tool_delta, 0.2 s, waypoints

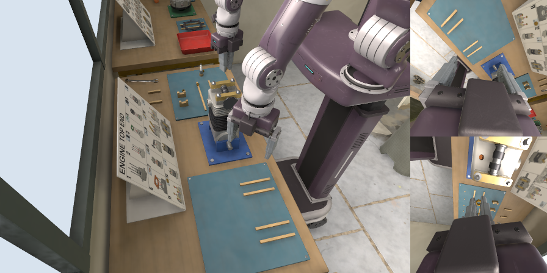R 60 506 770, 0 100 1, -83 0 -55, 12. L 104 505 419, 0 100 0, -83 0 56, 94. Base. Camera 787, -2 75 66, 100 2 0

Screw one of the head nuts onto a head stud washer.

R509501491500501483495 L500500500 B500500500
